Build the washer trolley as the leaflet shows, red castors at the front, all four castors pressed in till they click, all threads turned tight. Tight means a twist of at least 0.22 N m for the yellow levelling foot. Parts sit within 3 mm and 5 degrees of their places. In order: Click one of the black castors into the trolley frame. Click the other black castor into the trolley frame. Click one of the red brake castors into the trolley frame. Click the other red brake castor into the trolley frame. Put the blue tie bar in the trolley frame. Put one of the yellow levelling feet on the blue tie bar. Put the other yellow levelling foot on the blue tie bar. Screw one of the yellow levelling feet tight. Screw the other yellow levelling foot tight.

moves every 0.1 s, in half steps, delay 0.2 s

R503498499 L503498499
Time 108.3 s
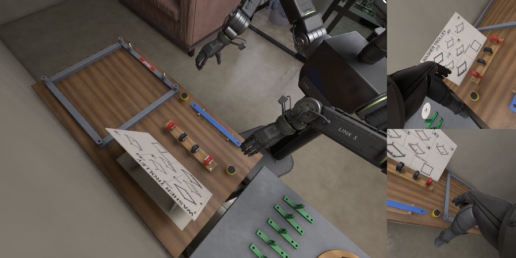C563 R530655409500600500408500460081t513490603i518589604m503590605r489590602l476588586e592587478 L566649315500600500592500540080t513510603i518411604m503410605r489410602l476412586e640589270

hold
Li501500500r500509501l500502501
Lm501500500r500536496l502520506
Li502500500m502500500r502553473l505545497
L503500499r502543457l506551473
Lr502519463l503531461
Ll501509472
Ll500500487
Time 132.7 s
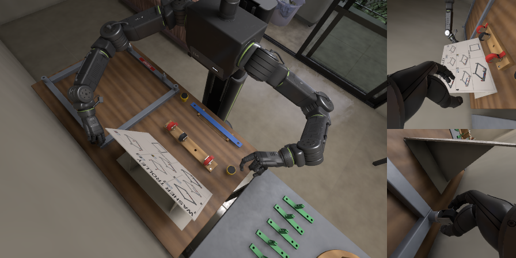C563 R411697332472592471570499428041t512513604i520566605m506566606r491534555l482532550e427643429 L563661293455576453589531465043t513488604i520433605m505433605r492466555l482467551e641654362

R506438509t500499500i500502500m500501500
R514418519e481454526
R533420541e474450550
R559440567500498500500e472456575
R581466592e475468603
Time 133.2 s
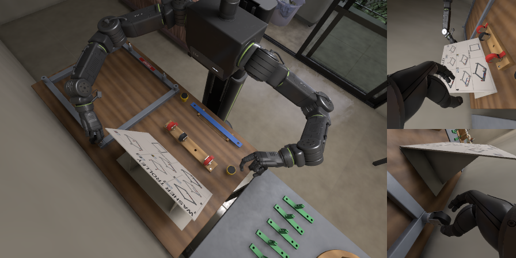C563 R413685334472591471570499428043t512512604i520567605m506567606r491534555l482532550e424637434 L563661293455576453589531465043t513488604i520433605m505433605r492466555l482467551e641654362

R594486608e481476612
R604496607501498498500
R610498594
R621500568501498498500
R631500531
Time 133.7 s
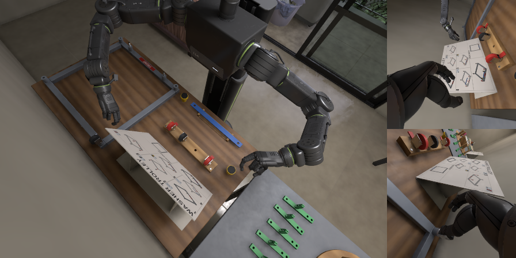C563 R434681355471591471570500429043t512512604i520567605m506567606r491534555l482532550e420631455 L563661293455576453588531465043t513488604i520433605m505433605r492466555l482467551e641654362

R640502499500496500500
R647500477
R649500466e509516406
R650498465500498500500e517518391
R648498464e524518384
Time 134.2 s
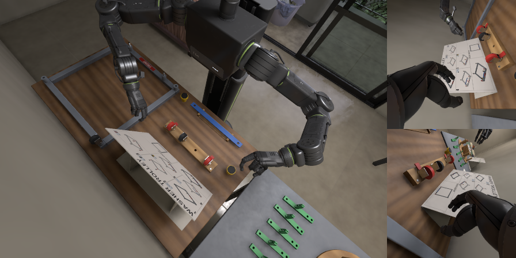C563 R463681354471591471571500430043t512512604i520567605m506567606r491534555l482532550e421633448 L563661293455576453589531465043t513488604i520433605m505433605r492466555l482467551e641654362

R648498464
R647500463497498501500
R646502464
R631512469
R605530476
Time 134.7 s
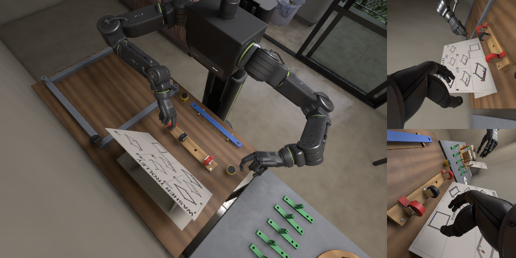C563 R493681345471591470572501431043t512512604i520567605m506567606r491534555l482532550e429638422 L563661293455576453589531465043t513488604i520433605m505433605r492466555l482467551e641654362

R572544485
R537550495
R514540500
hold
hold
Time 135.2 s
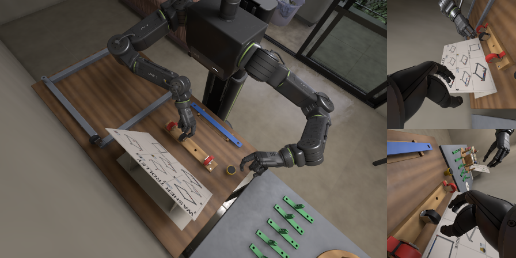C563 R505690343471591470572500431043t512512604i520567605m506567606r491534555l482532550e438646411 L563661293455576453589531465043t513488604i520433605m505433605r492466555l482467551e641654362

hold
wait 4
R498498503
hold
hold
hold
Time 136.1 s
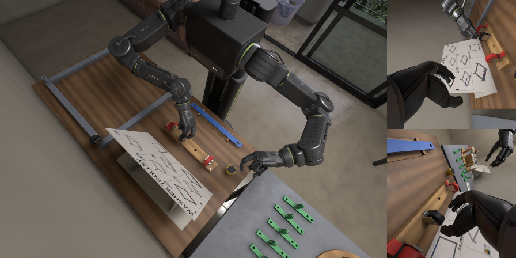C563 R505690343471591470572500431043t512512604i520567605m506567606r491534555l482532550e438647412 L563661293455576453589531465043t513488604i520433605m505433605r492466555l482467551e641654362

R499514502
R499532502
R499552502
R499560502499498502500e508530505
R501556503e508528505
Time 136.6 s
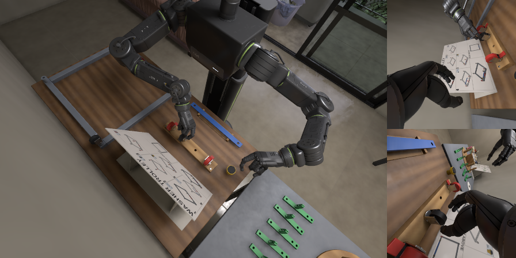C563 R505696342471591470572500431043t512512604i520567605m506567606r491534555l482532550e438649412 L563661293455576453589531465043t513488604i520433605m505433605r492466555l482467551e641654362

R501544503t500503500i500497500m500497500e507522504
R501528503t500505500i500495500m500494500e505516503
Re503508502
Rt500505500i500495500m500494500
R501500503t500504500i500495500m500494500
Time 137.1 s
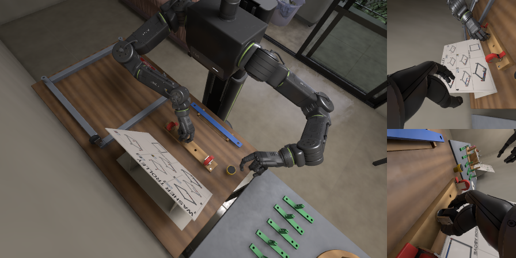C563 R505703342470590469573501431035t512516604i520563605m506562606r491534555l482532550e439654413 L563661293455576453589531465043t513488604i520433605m505433605r492466555l482467551e641654362

R501500503t500504500i500495500m500494500
Rt500504500i500495500m500494500
Rt500504500i500495500m500499499
Rt500501500i500499500m500498499
Rt501508498i500497499m499495498r500500499
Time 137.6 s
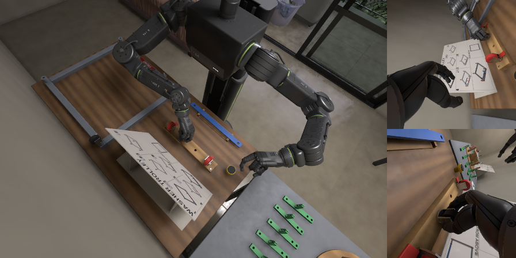C563 R505703342470590469573500431025t512520605i520557606m506557606r491534555l482532550e439654413 L563661293455576453589531465043t513488604i520433605m505433605r492466555l482467551e641654362

Rt502514496i499494498m499491497r500500497l500500498
R499492502t502518494i499491497m499489496l501500498
R501478503t501517495l501500498
R501454503t501518495r500500498l501501498
R501428503r500500498
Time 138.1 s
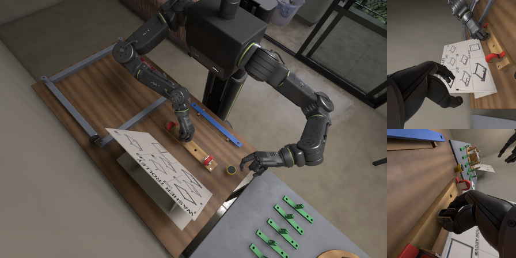C563 R505702342471591469573501431022t513521604i520556605m505555605r492534553l483532548e439653413 L563661293455576453589531465043t513488604i520433605m505433605r492466555l482467551e641654362

R495402504r500500498l500500498
R488384507e479426491
R467390514r500500498l500500498e468424512
R434416524500502500500e453436546
R400448535e441450583
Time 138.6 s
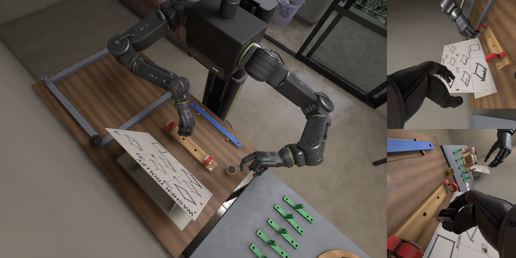C563 R502682343470590469573500431022t513521604i520556605m505555605r492534550l482533545e436642412 L563661293455576453588531465043t513488604i520433605m505433605r492466555l482467551e641654362

R375474545t500518495r500501498l500501499
R360488549
R353496552
R351500552500502500500
R351500552
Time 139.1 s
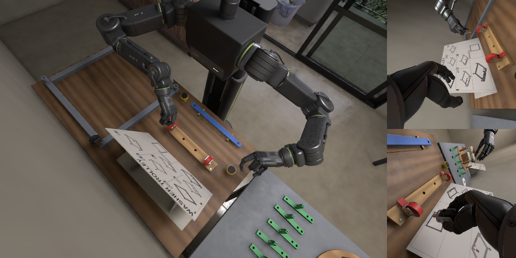C563 R476677352471591469572500431022t512521604i520556605m505555605r492535548l482534544e424634434 L563661293455576453588531465043t513488604i520433605m505433605r492466555l482467551e641654362

R353500552
R353500552
R353500552500502500500
R352498551e505486583
R352498551e508490572
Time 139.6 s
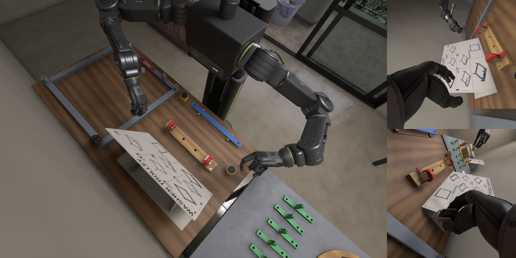C563 R445678362471591469572500430022t512521604i520556605m505555605r492535548l482534544e420630460 L563661293455576453588531465043t513488604i520433605m505433605r492466555l482467551e641654362

R352498551502502501500e509494556
R353500552e508498546
R353500552500502500500
R353500552499502502500
R353498552
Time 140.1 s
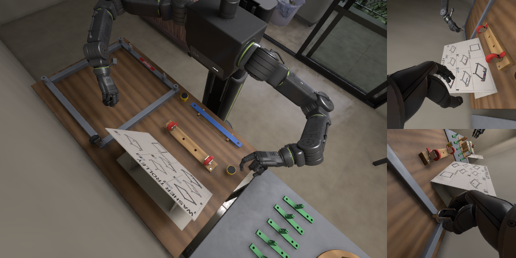C563 R417678371471591470571500430022t512521604i520556605m505555605r492535548l482534544e422629472 L563661293455576453589531465043t513488604i520433605m505433605r492466555l482467551e641654362

R354498550501502503500
R354498550
R367500546
R384500541e494500462
R418500530502502501500e494500465
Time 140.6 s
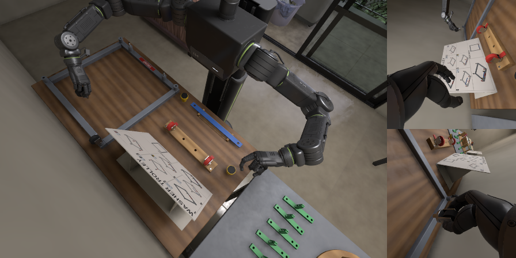C563 R387678382470591470570500429022t512521604i520556605m505555605r492535548l482534544e422632471 L563661293455576453589531465043t513488604i520433605m505433605r492466555l482467551e641655362

R453498517e497500476
Re499498490
hold
hold
hold
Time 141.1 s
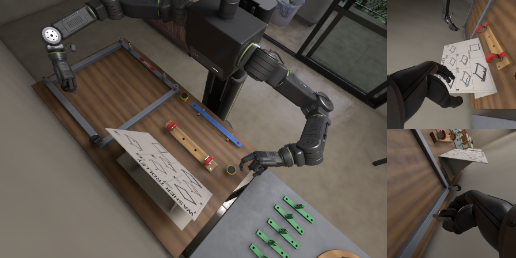C563 R376678385470591471570500428022t512521604i520556605m505555605r492535548l482534544e421632466 L563661293455576453589531465043t513488604i520433605m505433605r492466555l482467551e641655362

hold
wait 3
R504498501
hold
hold
hold
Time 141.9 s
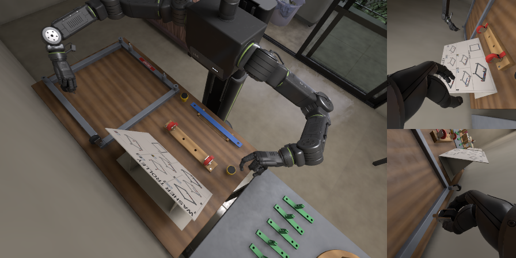C563 R376678385470591471570500428022t512521604i520556605m505555605r492535548l482534544e421631466 L563661293455576453589531465043t513488604i520433605m505433605r492466555l482467551e641655362

hold
B501493500
B504482500
B507468500
R490504508498500499500 B510457500
B512447500
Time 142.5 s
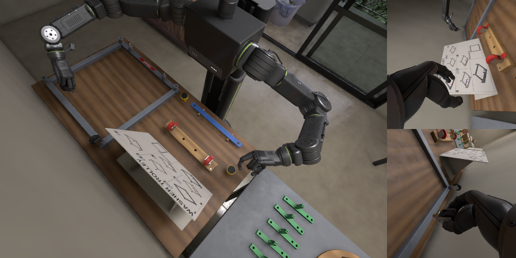C563 R369678389469591471570501428022t512521604i520556605m505555605r492535548l482534544e415632470 L556662297455576454588531465043t513488604i520433605m505433605r492466555l482467551e636655365

B513440500
R502498501 B514436500
B514435501
B514437501
B512443500
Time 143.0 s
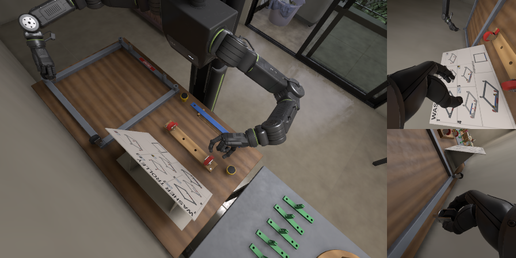C563 R344678404470591471570500428022t512521604i520556605m505555605r492535548l482534544e389632486 L530661312455576453589531465043t513488604i520433605m505433605r492466555l482467551e609655381

B511451500
B508462500
B506474500
Ri499492498m501491497r500501499l500501499 B503487500
hold
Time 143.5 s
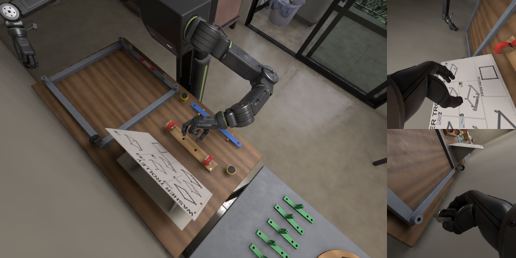C563 R323679417470591470570500428022t512521604i520556605m505555605r492535548l482534544e369631498 L509661325456576453589530465043t513488604i520433605m505433605r492466555l482467551e589655394

hold
hold
hold
hold
R499518504
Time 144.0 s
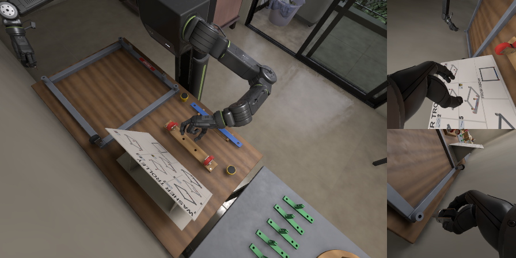C563 R323678417470591471570500428022t512521604i520556605m506556606r492535547l482535543e368632498 L510661325455576453589531465043t513488604i520433605m505433605r492466555l482467551e588655394

R501536503499498502500
R501554503498496503500
R501558503
R501548503
R501534503499498502500
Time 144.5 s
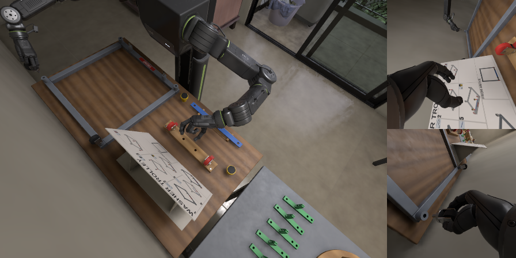C563 R322686417469590470571500430022t512521604i520556605m506556606r492535547l482535543e368635497 L510661325455576453589531465043t513488604i520433605m505433605r492466555l482467551e588655394

R501518503
hold
hold
hold
R502500501500502500500
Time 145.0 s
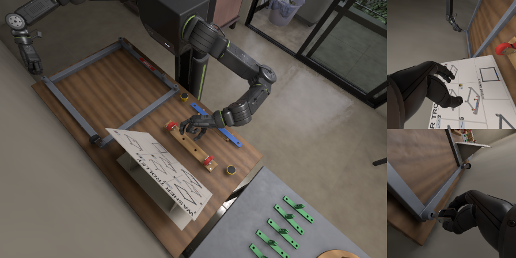C563 R322690417469590469571501430022t512521604i520556605m506556606r492535547l482535543e368637497 L509661325455576453589531465043t513488604i520433605m505433605r492466555l482467551e588655394

hold
R504502501497504501500t502518495r500501500
R504504501497504501500
R504508501497504501500
R502510501
R502510501
R502510501
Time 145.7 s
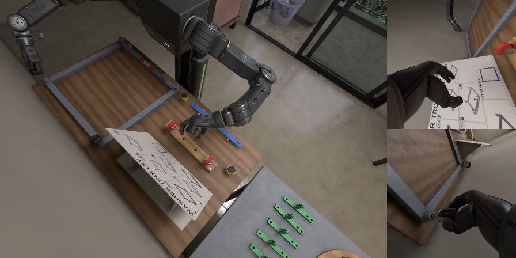C563 R322692417468589469570500428022t512521604i520556605m506556606r492536547l482535543e368638498 L509661325455576453589531465043t513488604i520433605m505433605r492466555l482467551e588655394

hold
R502502501
hold
Rt503518495
hold
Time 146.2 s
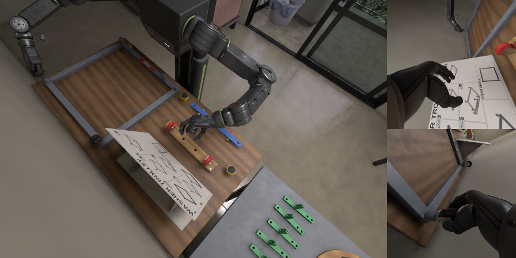C563 R322693417468589469570500428022t512521604i520556605m506556606r492536547l482535543e368639498 L509661325455576453589531465043t513488604i520433605m505433605r492466555l482467551e588655394

hold
R502504501
R502510501
R502518501
R501522503
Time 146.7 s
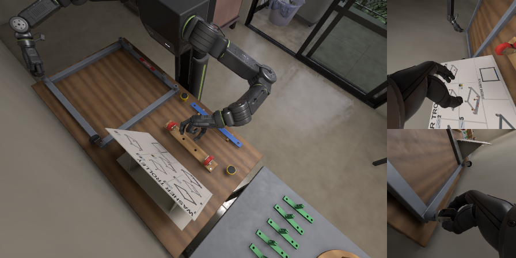C563 R323695417468589469570500428022t513521604i520556605m506555606r492536547l482535543e368639497 L509661325455576453589531465043t513488604i520433605m505433605r492466555l482467551e588655394

R501524503
R502524501
R502522501
R502524501
R501524503
